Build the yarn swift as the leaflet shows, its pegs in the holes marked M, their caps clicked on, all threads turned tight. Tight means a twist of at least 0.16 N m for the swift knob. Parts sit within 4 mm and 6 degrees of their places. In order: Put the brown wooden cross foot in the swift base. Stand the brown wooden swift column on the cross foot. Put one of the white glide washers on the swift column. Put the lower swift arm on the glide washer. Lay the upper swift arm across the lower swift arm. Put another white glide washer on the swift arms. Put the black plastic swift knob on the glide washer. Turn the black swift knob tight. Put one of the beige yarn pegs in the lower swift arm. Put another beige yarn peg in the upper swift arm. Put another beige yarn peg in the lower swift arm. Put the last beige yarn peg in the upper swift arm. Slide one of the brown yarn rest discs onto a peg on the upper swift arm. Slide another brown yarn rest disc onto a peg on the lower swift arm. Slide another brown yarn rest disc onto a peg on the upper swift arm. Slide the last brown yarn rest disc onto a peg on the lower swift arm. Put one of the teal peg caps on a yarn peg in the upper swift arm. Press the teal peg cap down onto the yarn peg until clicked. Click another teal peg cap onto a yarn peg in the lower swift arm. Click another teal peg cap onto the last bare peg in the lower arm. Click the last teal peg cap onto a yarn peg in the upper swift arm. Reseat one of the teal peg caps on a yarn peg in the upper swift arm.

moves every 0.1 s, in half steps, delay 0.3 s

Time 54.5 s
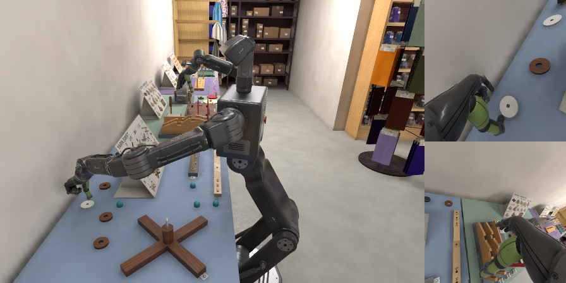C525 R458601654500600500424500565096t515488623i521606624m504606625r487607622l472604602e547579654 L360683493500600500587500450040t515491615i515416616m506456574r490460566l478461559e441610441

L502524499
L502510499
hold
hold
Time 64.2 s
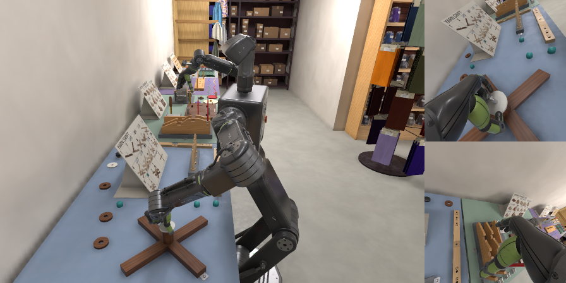C525 R458601654500600500424500565096t515488623i521606624m504606625r487607622l472604602e547579654 L460672437516598507550498414031t516485609i516423608m506455563r490457556l478459551e517580391

L500494500t500497499i500503499
Lt500501502i500499500
Lt499503505i499497503
Lt499505507i499495505
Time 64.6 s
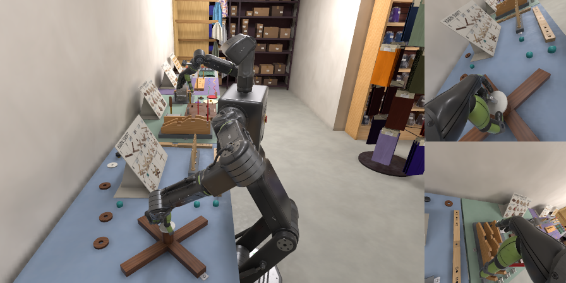C525 R458601654500600500424500565096t515488623i521606624m504606625r487607622l472604602e547579654 L460672437516599507550498414031t516485609i516423608m506455563r490457556l478459551e517579391

Lt499503503i499495507m500501504r500501502l500501502
Lm500500506r500500504l500501503
Rr500499500 Lt500500499i500499502m500500506r500501504
Ri501500500m501500500r500480501l501492504 Lm500500506r501503504l501502503
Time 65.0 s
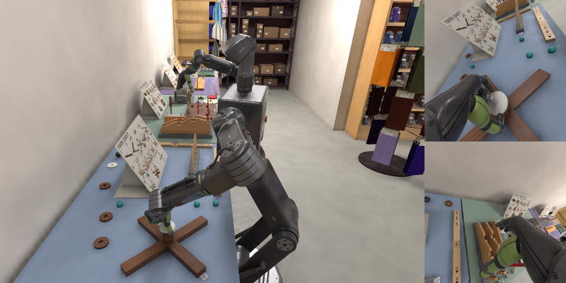C525 R458601654500600500424500565096t515488623i521606624m504606625r487607622l472604602e547579654 L460672437516599507550498414038t515489615i515418613m506456564r490457556l478459552e517579391

Ri502500500m502500500r501448487l503463506 Lm500501505r500503504l501502503
Rr502437457l507439486 Lm500501504r500502504l501501503
Ri502500500r502458447l506446460 Lr500500502
Rr502485460l505473455 Lm500500501r500500502l501500502
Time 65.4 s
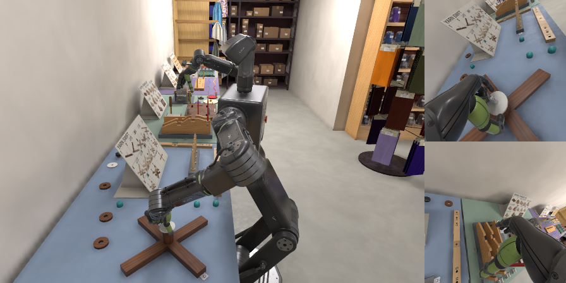C525 R458601654500600500424500565096t515488623i522605624m505606625r488583622l473592608e547579654 L460672437516599507550498414038t515489614i515417615m506456572r490460562l478461556e517579391

Rr501499487l501496473
Rr500500498l500500491 Lr500500502
R500502500500502500500t500505501i500493501m500494500r500500497l500500495 L500494500r500499501l500499501
R497524499500508500500t500512501i500485501m500488500 L500474500
